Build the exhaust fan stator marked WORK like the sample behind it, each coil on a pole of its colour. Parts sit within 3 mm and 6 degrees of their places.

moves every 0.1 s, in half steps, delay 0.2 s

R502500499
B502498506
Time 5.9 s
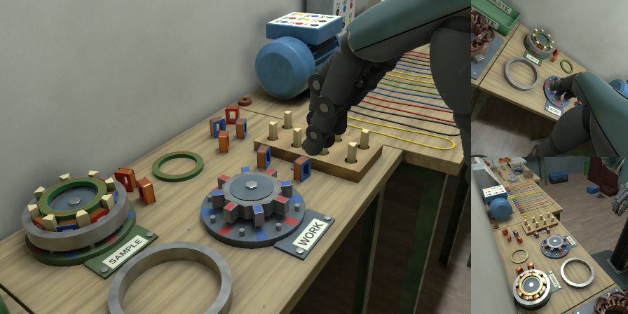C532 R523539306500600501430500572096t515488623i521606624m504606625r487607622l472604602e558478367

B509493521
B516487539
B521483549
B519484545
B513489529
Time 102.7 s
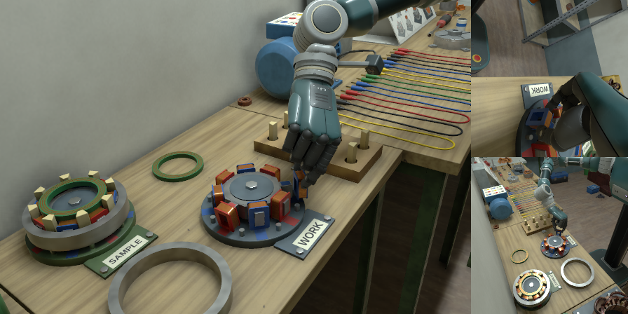C532 R521592381468594496513500401013t515527624i515565625m507545563r490542556l478542551e605526430

hold
R500500497
R498502497498500501500
R496504495
R495504497500500503500
R492502496
R488500494
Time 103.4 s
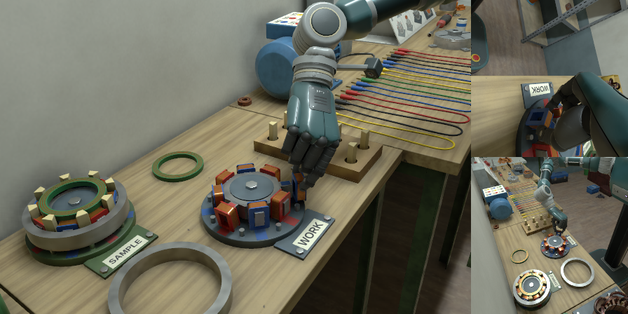C532 R521593381467594495513499401013t515527624i515565625m507545563r490542556l478542551e605527430

R481500495
R478500495
R478498495
R483498495
hold
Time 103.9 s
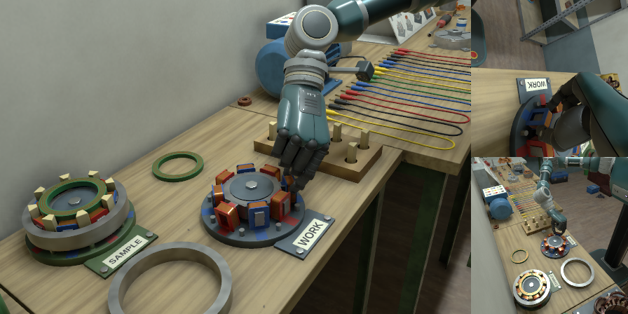C532 R517593381466594495513499401013t515527624i515565625m507545563r490542556l478542551e601527429

R498500497
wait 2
R499498498t501510498i502490498
R499494498t499500500i500499500
R498482497t500499500i500501500e498486501
R496466495t500498500i500501500
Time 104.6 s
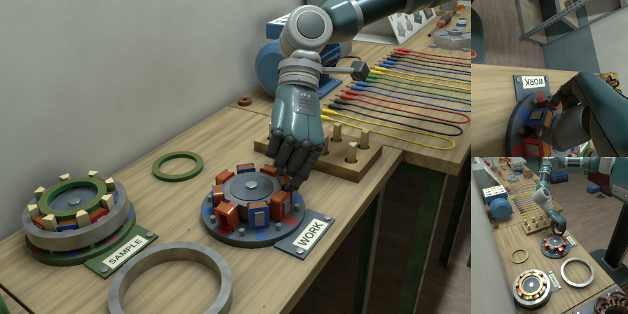C532 R515593380466594495513499401013t516526624i515565625m507545563r490542556l478542551e599528429

R487442487500506497500t500498500i500502500
R475432474500514490500t499500500m500499502r500499502l500499501
R444448452501526482500m500499506r500499504l500498504e431458483
R417476433500538474500r500499507l501497504e398460471
R396500419499548470500t500501500m499500506l501498505e376464455
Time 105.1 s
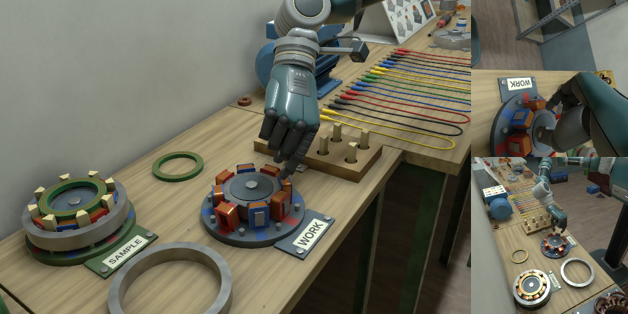C532 R512583379468595497508499400017t516524624i515568626m507545563r490542556l478542551e597522429

R392516415496552470500m499500502r500499504e370480442
R400546421493548472500m500500502r500499503e379504437
R415574434491542476500m500500502r500500502l500500502e400528441
R443580456495530484500r500500502
R466566473497518492500m500500502l500500502
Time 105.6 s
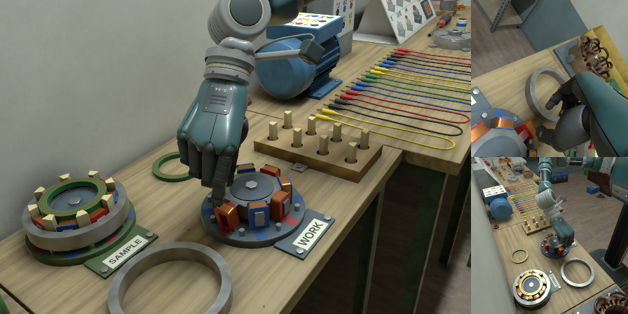C532 R489584361493600502471500404016t515525624i515569626m506544570r491540564l479539557e568515417

R487538490499508498500m500500502
Rm500500502l500500501
R502500499m500500502
hold
R500500497
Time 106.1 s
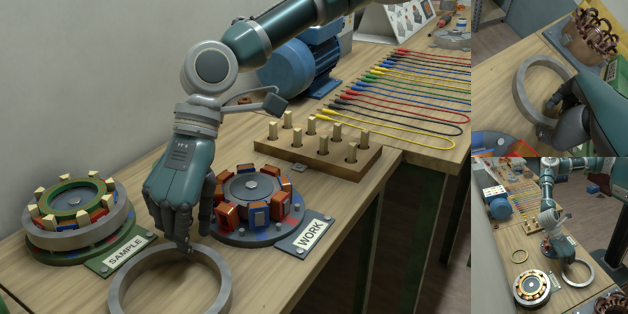C532 R481597355501600500457500410016t515525624i515569626m506544573r491540566l479539559e558522410

R500504497
R500508497
R500516497
R500522497
R500526497t500505500i500493499
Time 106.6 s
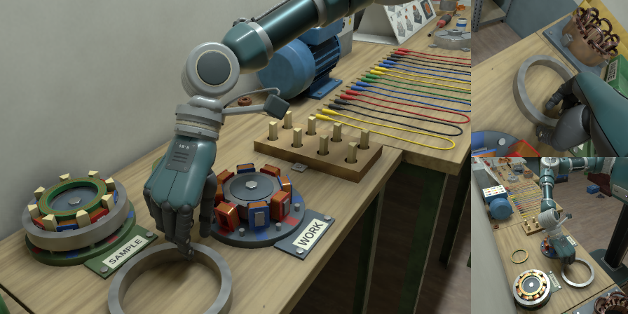C532 R481598355501600500457500410016t515525624i515569626m507543574r491540566l478539559e558522410

R502522499
R502514499
Rt500504500i501496500
Rt500503500i501496500
Rt500504500
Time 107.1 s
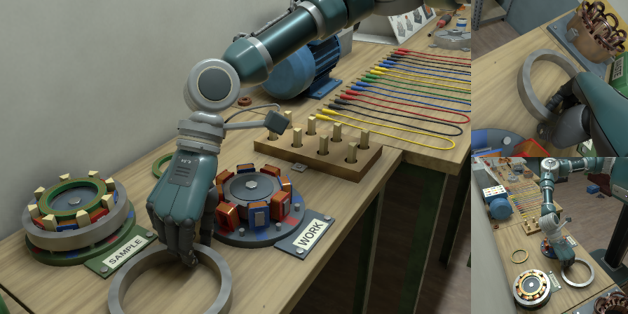C532 R481603355501600500457500410008t515530624i515563625m507543574r491540566l478539559e557526410

Rt500504500i500496500
Rt500504500i500498500
Rt500504500i500501500
Rt500506498i501493498
R500494497502500499500t502517494i503482493m500500497r499501498l500501498
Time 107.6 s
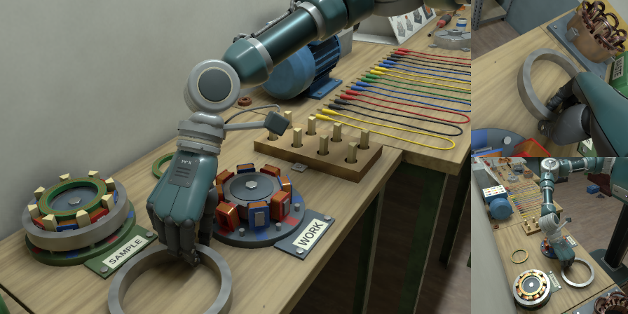C532 R481603355501600500457500410002t515534625i516559626m507544574r491540566l478539559e557526410

R499486496t503526488i505473487r500500497l501500497
R497466490508500497500t503527487i505472486m500500497l501501497e489464489
R495440484513500494500t503528487i505472486m500500497r500500497l501501498e481438479
R490418467523500490500m500500497r500500497l501501498e467412458
R483406452530498486500t503527488m500500497l500500498e451404432
R474406434539498482500m500500497r500500497l500500498e435406398
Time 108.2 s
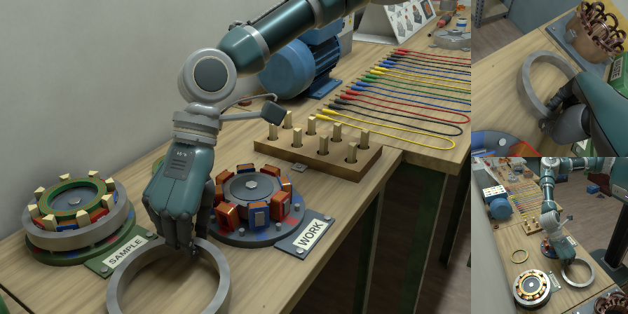C532 R481598354503600504457505410000t516537624i516557625m507544571r491540562l479540556e556519408

R466412425547500478500e426436377
R464428419553500476500t502524489m500500497r500501497l500501498e422474363
R464438422553500476500e424508356
R472444435542500479500t502522490m500500497l500501498e441520373
R487444457532500485500t503521491m500501498r499501499e464520409
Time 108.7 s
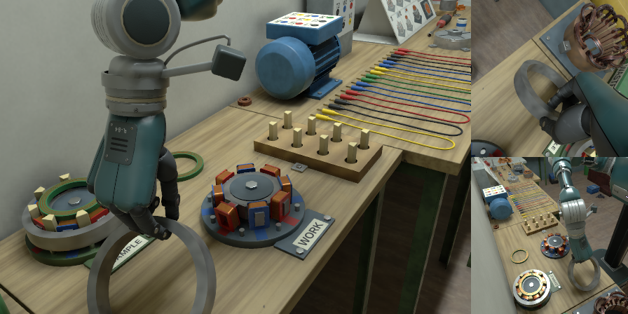C532 R475577341518591538461542418000t516540623i516560626m507544566r491540559l479540553e540501384

R506426495517498492500e489504470
R524410524506496498500t503518492i505467484m500501499r499501499e507498525
R539422556502494499500e520504568
R549454571500494500500e531502585
R555482579502494499500e541498590
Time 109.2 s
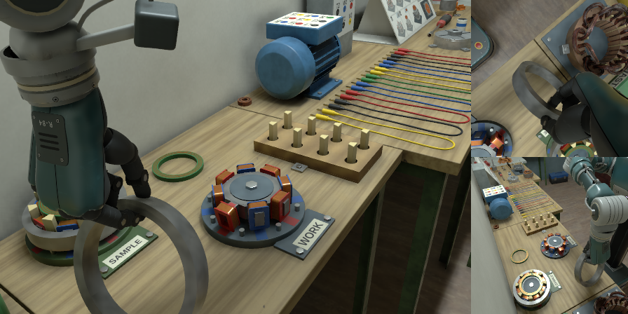C532 R473561335528576559468565431000t515542622i516562627m507545563r490542557l478541551e533503368

R558490579502494499500e548490587
R559494578502492499500e553482580
R558494579502492499500e557484575
R558494579502492499500e556492571
R554496575499494498500e558498567
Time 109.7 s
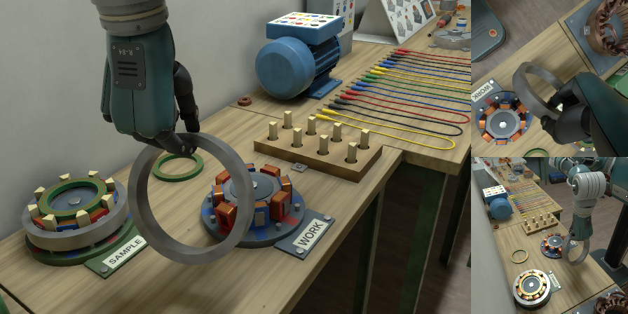C532 R486555354525574562473567431000t515542622i516562627m507545563r490542556l478542551e544502389

R545496561499494498500t504517493i506466483r500501499e549498553
R535494544e537500537
R519494524500498500500e522502521
R507494509e510502510
Re501500502
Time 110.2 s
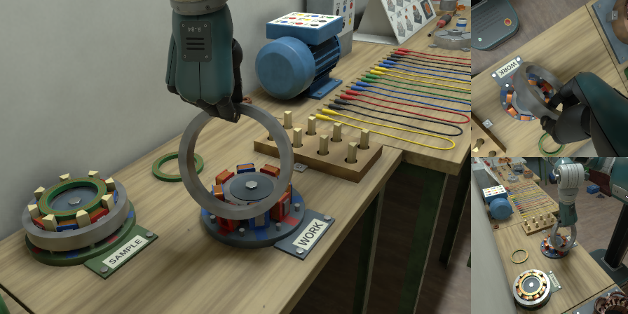C532 R498555372522573564478568430000t515541622i515562626m507545563r490542556l478542551e556500404

R501494494
hold
hold
hold
R500496497
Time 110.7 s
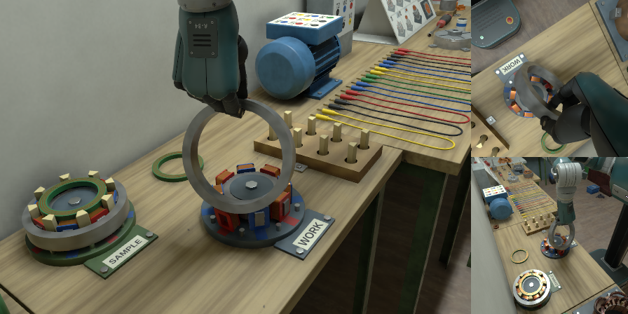C532 R499555374522573565478568430000t515541622i515562626m507545563r490543556l478542551e558500405

R500498497496500501500
R503506500494500502500
R504512505492500503500t503517493i507466483
R505520509488500504500
R506524513482500506500
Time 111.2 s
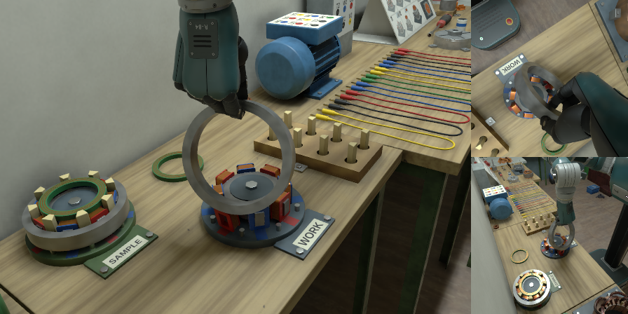C532 R499556374522574564478568430000t515541622i515562626m507545563r490543556l478542551e558501406

R509528521476500509500
R512526534470502511500
R515522542464502513500
R516522543460502514500
R516524543460500514500e566548542
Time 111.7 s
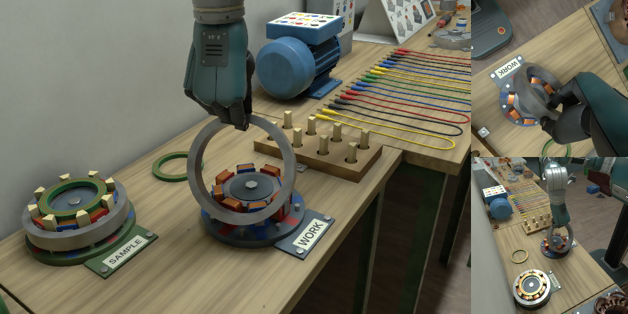C532 R500563378518582554475557422000t515541623i515561626m507545563r490543556l478542551e566508414

R514526540460500514500
R513526539460500514500
R513528536460500514500
R512530534463500514500t502517493i507466482
R511532530464500513500
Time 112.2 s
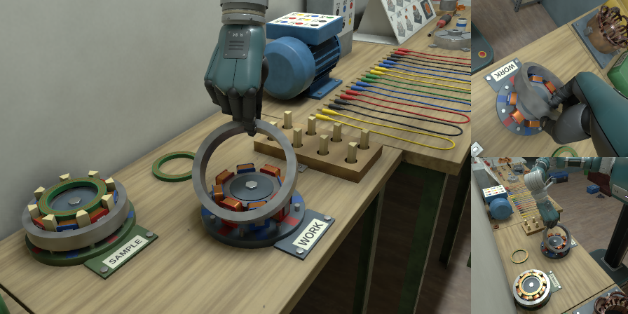C532 R504572389508598521469522407000t516541623i515561626m507545563r490543556l478542551e582521424

R510530525467500510500
R509530521469500509500
R506524518473500508500
R506520513479502509500
R503510508487500506500
